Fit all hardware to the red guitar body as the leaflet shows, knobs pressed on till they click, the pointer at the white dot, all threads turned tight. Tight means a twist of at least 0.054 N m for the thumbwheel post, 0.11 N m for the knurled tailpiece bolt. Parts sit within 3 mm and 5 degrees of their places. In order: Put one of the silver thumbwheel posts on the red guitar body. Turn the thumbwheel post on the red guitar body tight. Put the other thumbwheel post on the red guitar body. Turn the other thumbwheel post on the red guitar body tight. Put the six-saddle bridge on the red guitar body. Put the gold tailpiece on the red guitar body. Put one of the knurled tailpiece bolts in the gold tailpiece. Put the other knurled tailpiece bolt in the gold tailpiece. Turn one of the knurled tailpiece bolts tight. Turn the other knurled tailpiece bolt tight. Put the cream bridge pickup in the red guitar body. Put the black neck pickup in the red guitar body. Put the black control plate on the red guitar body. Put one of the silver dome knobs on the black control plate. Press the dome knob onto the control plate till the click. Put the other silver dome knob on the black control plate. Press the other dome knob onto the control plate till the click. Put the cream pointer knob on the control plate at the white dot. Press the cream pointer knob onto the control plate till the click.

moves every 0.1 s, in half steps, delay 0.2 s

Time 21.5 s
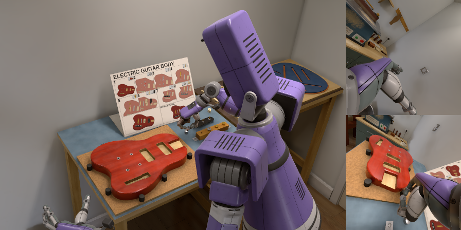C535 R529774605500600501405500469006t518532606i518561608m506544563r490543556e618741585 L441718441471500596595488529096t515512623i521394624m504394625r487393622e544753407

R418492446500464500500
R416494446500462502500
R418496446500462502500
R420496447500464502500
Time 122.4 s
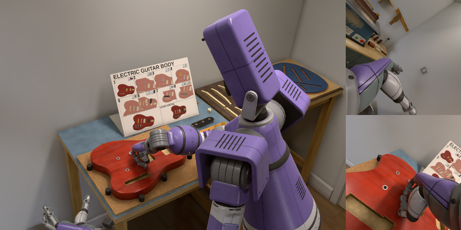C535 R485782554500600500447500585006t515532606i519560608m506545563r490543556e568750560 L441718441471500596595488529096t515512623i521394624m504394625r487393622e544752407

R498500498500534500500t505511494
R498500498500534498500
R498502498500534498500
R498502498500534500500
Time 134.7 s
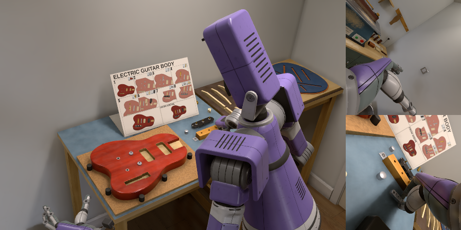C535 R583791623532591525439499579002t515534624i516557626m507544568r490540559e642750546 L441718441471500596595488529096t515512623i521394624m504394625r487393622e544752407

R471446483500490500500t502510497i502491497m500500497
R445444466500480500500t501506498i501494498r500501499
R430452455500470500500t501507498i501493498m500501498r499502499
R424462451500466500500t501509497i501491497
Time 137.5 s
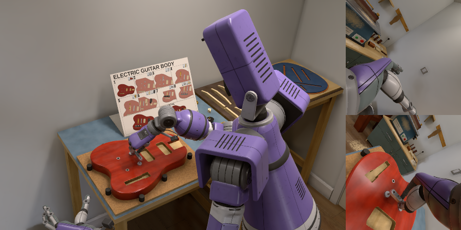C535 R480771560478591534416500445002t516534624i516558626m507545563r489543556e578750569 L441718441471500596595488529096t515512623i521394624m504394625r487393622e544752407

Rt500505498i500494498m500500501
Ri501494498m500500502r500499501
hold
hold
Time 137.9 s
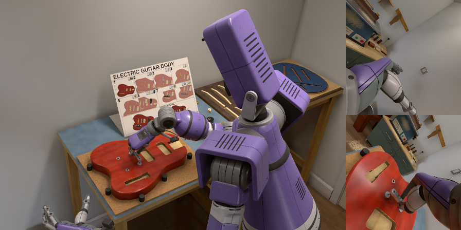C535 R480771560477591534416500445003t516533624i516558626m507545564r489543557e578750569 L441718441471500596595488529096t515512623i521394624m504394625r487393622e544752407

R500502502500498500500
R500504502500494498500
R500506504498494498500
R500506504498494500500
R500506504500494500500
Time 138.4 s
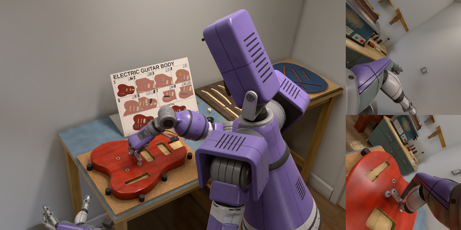C535 R480772561477591534418500443003t516533624i516558626m507545564r489542557e578749570 L441718441471500596595488529096t515512623i521394624m504394625r487393622e544752407

R500506502
R498506500
R500506500
R500504500
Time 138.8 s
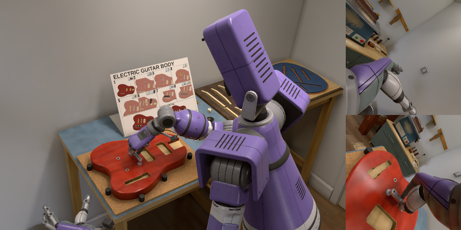C535 R479773561476592533419500441003t516533624i516558626m507545564r489542557e578749570 L441718441471500596595488529096t515512623i521394624m504394625r487393622e544752407

R500506500
R500508500
R500508498
R502508498
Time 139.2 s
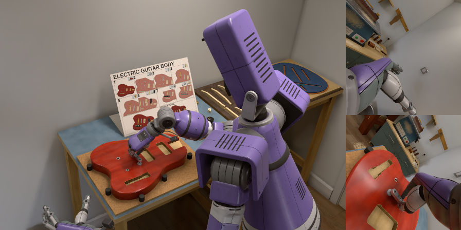C535 R479774561476592533419500441003t516533624i516558626m507545564r489542557e579749570 L441718441471500596595488529096t515512623i521394624m504394625r487393622e544752407

R500498500t500509498i501492498
Rt501509498m500500499
Rt501508498i501491497r500501499
R500500500
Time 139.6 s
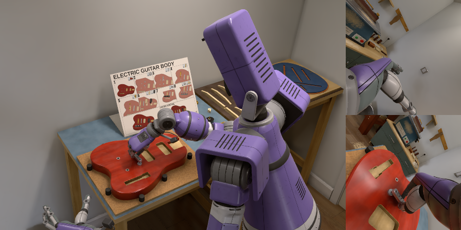C535 R479774561476592533419500441003t515534624i516558626m507545564r489542557e579749570 L441718441471500596595488529096t515512623i521394624m504394625r487393622e544752407

hold
hold
R500490500t501506498i501494498
R502482500m500500501r500499501
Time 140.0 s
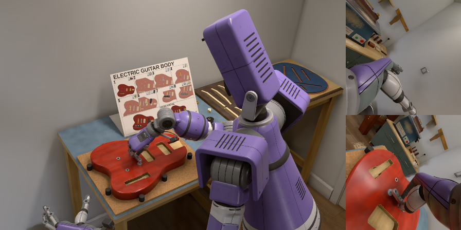C535 R479774561476592533419500441003t516534624i516558626m507545564r489543556e579749570 L441718441471500596595488529096t515512623i521394624m504394625r487393622e544752407

R502484500
hold
hold
hold
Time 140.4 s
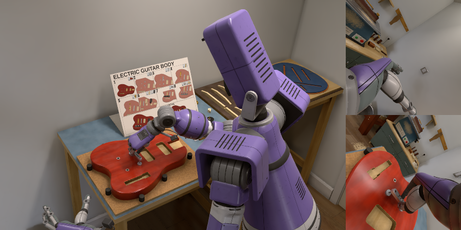C535 R480772561476592533419500441003t516534624i516558626m507545564r489542557e578749571 L441718441471500596595488529096t515512623i521394624m504394625r487393622e544752407

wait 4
R500502498504498500500
R498504496506496502500
R498504496506494502500
R500506498506496500500
R500506500
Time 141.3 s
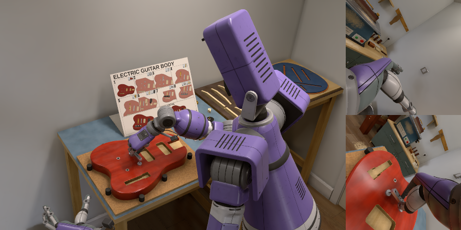C535 R479772561475590535421501439003t516534624i516558626m507545564r489542557e578749571 L441718441471500596595488529096t515512623i521394624m504394625r487393622e544752407

R500506500
hold
R500504500
R500506500
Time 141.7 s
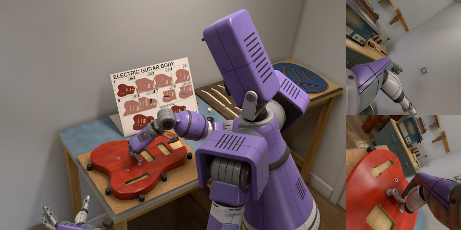C535 R479774561475590536421503438003t516534624i516558626m507545564r489542557e579749571 L441718441471500596595488529096t515512623i521394624m504394625r487393622e544752407

R500508500
R500508500
R500508500
R500506500
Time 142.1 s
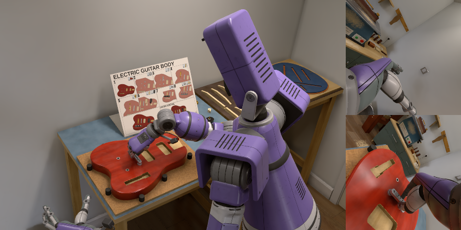C535 R479775561475590536421503438003t516534624i516558626m507545564r489542557e579749570 L441718441471500596595488529096t515512623i521394624m504394625r487393622e544752407

hold
hold
R500502500t500504499i501495499r500500501
Rt500501500i500498500r500500501
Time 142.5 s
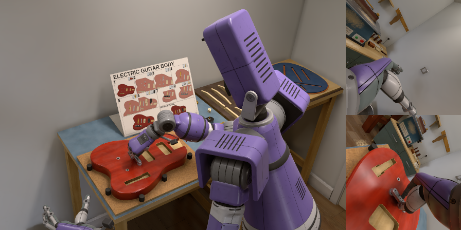C535 R479776561474590536421503438003t516534624i516558626m507545564r489542557e579750570 L441718441471500596595488529096t515512623i521394624m504394625r487393622e544752407

Rt500499500i500501500r500500499
Rt500499500i500501500r500500499
Rt500498500i500502500
Rt500498500i499503500
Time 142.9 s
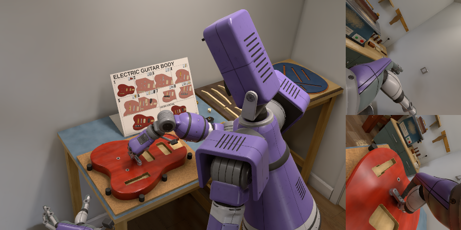C535 R479776561475590536421503438006t516532624i516560626m507545565r489542557e579750570 L441718441471500596595488529096t515512623i521394624m504394625r487393622e544752407

Rt500495500i499507500m500500501r500500502
Rm500498504r500499505
Rt500498500i500504499m500499503r500499505
Rm500498505r501499505
Rt499500500m500498504r501499505
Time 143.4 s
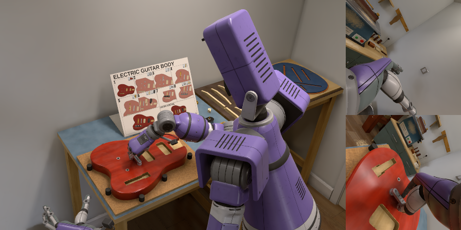C535 R479776561475590536421503438012t516527624i515566626m507544567r489541560e579750570 L441718441471500596595488529096t515512623i521394624m504394625r487393622e544752407

hold
Rm499500502
Rm499501502
hold
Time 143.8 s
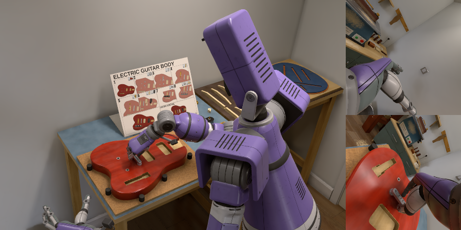C535 R479776561475590536421503438012t515527624i515566625m506542572r490540566e579750570 L441718441471500596595488529096t515512623i521394624m504394625r487393622e544752407

R502496500t500496500i500504500
R502480500t500491500i500509500m500501501
R500464500t500486500i499514500m500501501
R498452500t500483500i499517500m500501501
R500454500t500481500i500518500
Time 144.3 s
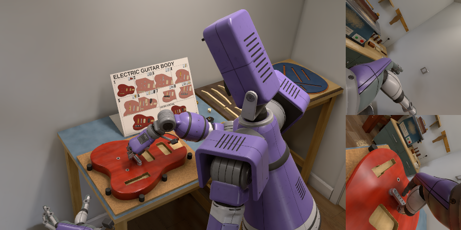C535 R479772561474590536421502438024t515520624i515575625m506543574r490540566e578749571 L441718441471500596595488529096t515512623i521394624m504394625r487393622e544752407

R500470500t500481500i500518500
Rt500482499i500517499
Rt500485498i500513498
hold
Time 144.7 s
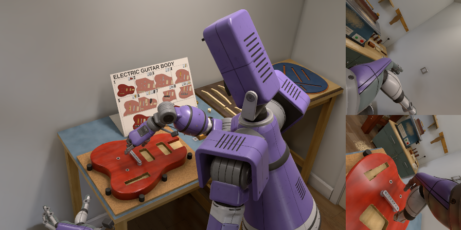C535 R479766561475590536421503438055t515499625i515595625m506544574r490540566e576747572 L441718441471500596595488529096t515512623i521394624m504394625r487393622e544752407

hold
hold
hold
hold
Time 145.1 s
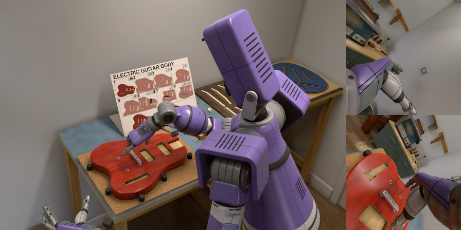C535 R479766561475590536421503438072t515488623i515605623m506544574r490540566e576747572 L441718441471500596595488529096t515512623i521394624m504394625r487393622e544752407

B499498501
B498494504
B497489509
B495484513
B493479516
B492474518
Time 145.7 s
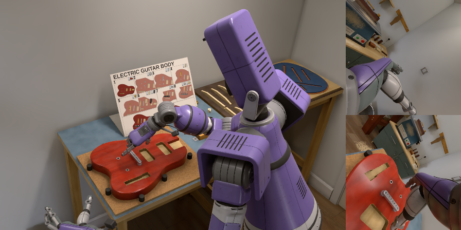C535 R481766561474590536423503436072t515488623i515605623m506544574r490540566e577747575 L445718441468499595594488531096t515512623i521394624m504394625r487393622e549752410

B490470522
B490468524
B489466525
B489464527
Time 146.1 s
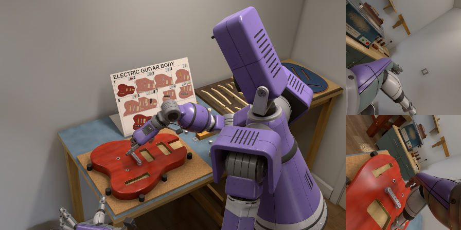C535 R486766564472590534427503432072t515487623i515605623m506544574r490540566e581747583 L458718441462500593592488537096t515512623i521394624m504394625r487393622e563752416

B489464527
B489463528
B489464526
B489467525
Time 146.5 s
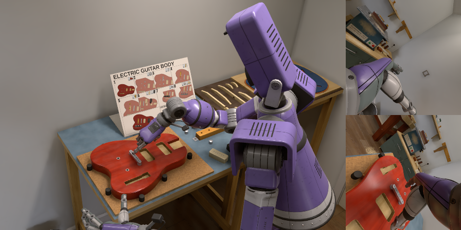C535 R490766566469590532432503427072t515487623i515605623m506544574r490540566e585747594 L471718442456499590589488544096t515512623i521394624m504394625r487393622e581752427

B490470523
B492473521
B493476518
B493480515
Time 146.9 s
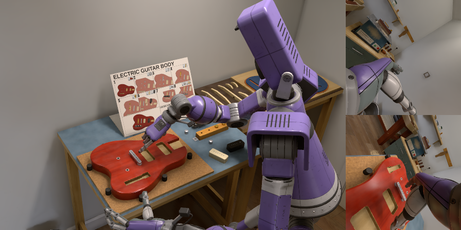C535 R496765570467590529438503421072t515487623i515605623m506544574r490540566e587747604 L487718444449499586585488551096t515512623i521394624m504394625r487393622e595752436

B495485511
B497490507
hold
hold
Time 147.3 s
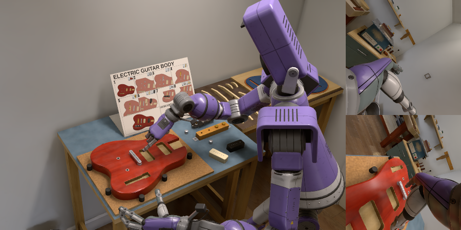C535 R498765571466590528441502419072t515487623i515605623m506544574r490540566e588747609 L494718446446500584583488554096t515512623i521394624m504394625r487393622e602752442

hold
hold
hold
hold
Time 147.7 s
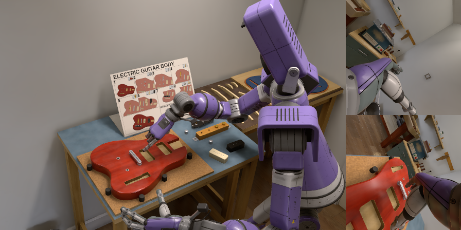C535 R498766571466590528441503419072t515487623i515605623m506544574r490540566e588747609 L494718446445499584583488554096t515512623i521394624m504394625r487393622e602752442

hold
hold
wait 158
R513492519t500511502i500489502
R528486541500502500500t500516502i500484502
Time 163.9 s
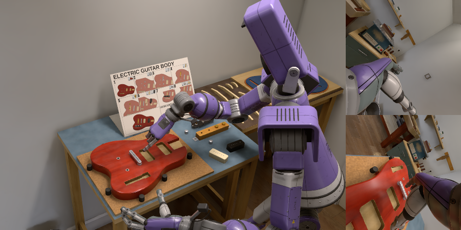C535 R498766571466590528441503419072t515487623i515605623m506544574r490540566e588747609 L494718446445500584583488554096t515512623i521394624m504394625r487393622e602752442

R543488562500504500500t500517501i500483501
R555490576500506500500t500512500i500487500
R559494583500510500500t500511500i500488500
R558496585500512500500t500513500i500487500
